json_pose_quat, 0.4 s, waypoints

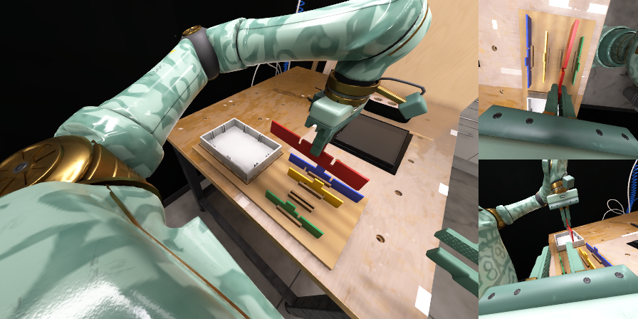R 378 -101 227, 11 99 0, 99 -11 -1, 30. L 442 116 220, 0 0 -100, -100 10 0, 4. Base. Head 46 48. Camera 139 56 467, 47 48 -74, 72 -70 0
{"right": {"position": [0.378, -0.101, 0.227], "rotation": [0.472, -0.529, -0.469, -0.526], "gripper": 0.030}, "left": {"position": [0.442, 0.116, 0.220], "rotation": [0.000, 0.671, -0.741, 0.001], "gripper": 0.004}, "base": [0.000, 0.000, 0.000], "head": [0.797, 0.838]}

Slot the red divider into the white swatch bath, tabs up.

{"right": {"position": [0.378, -0.100, 0.228], "rotation": [0.475, -0.529, -0.466, -0.526]}, "left": {"position": [0.439, 0.156, 0.220], "rotation": [0.000, 0.821, -0.571, 0.001], "gripper": 0.000}}
